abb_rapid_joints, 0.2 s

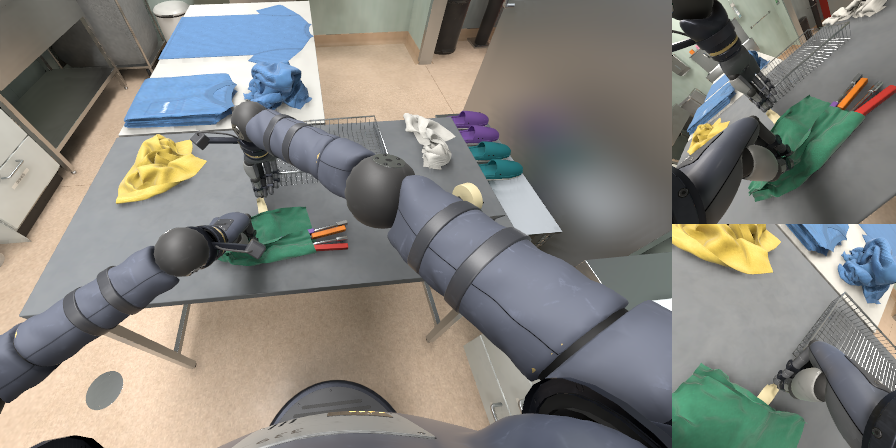R joints 75 -20 -81 22 66 -67 34, 624 136 900, -36 -1 -93, 92 19 -36, 0, tips 13 48 124, 22 49 125, 3 47 126, -13 47 122, -28 49 109. L joints 27 47 -51 124 20 -69 55, 475 150 888, 8 -10 -99, -98 16 -10, 0, tips 15 -42 125, 22 -52 126, 3 -47 125, -12 -47 121, -27 -49 109. Torso joints 737. Base. Head -6 54. Camera 123 -7 1438, 58 -6 -81, -10 -99 0
T_ROB_R: MoveAbsJ [75.5,-20.5,-81.0,22.1,65.7,-67.2,34.3], vmax, fine, tool0;
T_ROB_R: g_MoveTo 0.0;
T_ROB_R: Set_thumb [13.1,47.7,124.0];
T_ROB_R: Set_index [22.0,49.4,125.3];
T_ROB_R: Set_middle [3.3,47.3,125.9];
T_ROB_R: Set_ring [-12.7,46.6,121.9];
T_ROB_R: Set_little [-28.0,48.6,109.2];
T_ROB_L: MoveAbsJ [26.8,47.0,-50.7,124.4,19.8,-69.1,54.8], vmax, fine, tool0;
T_ROB_L: g_MoveTo 0.0;
T_ROB_L: Set_thumb [15.0,-41.5,124.7];
T_ROB_L: Set_index [22.2,-51.6,126.1];
T_ROB_L: Set_middle [3.4,-46.6,125.3];
T_ROB_L: Set_ring [-12.2,-47.1,121.4];
T_ROB_L: Set_little [-27.5,-48.8,109.0];
Set_torso [737.1];
Set_base [0.0,0.0,0.0];
Set_head [-5.8,54.3];

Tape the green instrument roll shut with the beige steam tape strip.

T_ROB_R: MoveAbsJ [75.5,-20.5,-81.1,22.0,65.7,-67.2,34.3], vmax, fine, tool0;
T_ROB_R: g_MoveTo 0.5;
T_ROB_R: Set_thumb [17.3,66.9,115.5];
T_ROB_R: Set_index [19.2,37.4,120.9];
T_ROB_R: Set_middle [4.6,40.4,122.3];
T_ROB_R: Set_little [-27.9,48.6,109.2];
T_ROB_L: MoveAbsJ [22.3,48.1,-50.3,128.4,11.6,-67.9,59.2], vmax, fine, tool0;
T_ROB_L: Set_thumb [17.4,-63.1,115.4];
T_ROB_L: Set_index [19.8,-37.9,121.1];
T_ROB_L: Set_middle [4.4,-41.1,122.3];
T_ROB_L: Set_little [-27.0,-49.1,108.7];
Set_head [-6.0,54.3];
